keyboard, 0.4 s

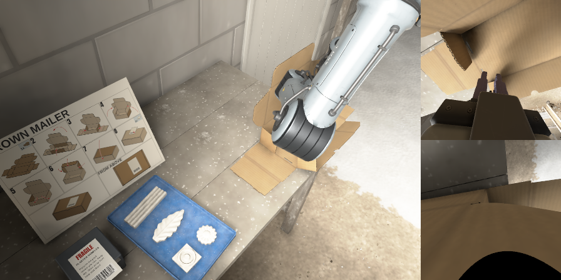R 415 835 896, 0 100 0, 69 0 72, 7. L 299 776 711, 0 100 1, 98 0 19, 19. Base. Camera 1630, 2 74 67, 100 -3 0

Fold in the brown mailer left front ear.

R> x7 L> a14 r32 s28 e44 z69
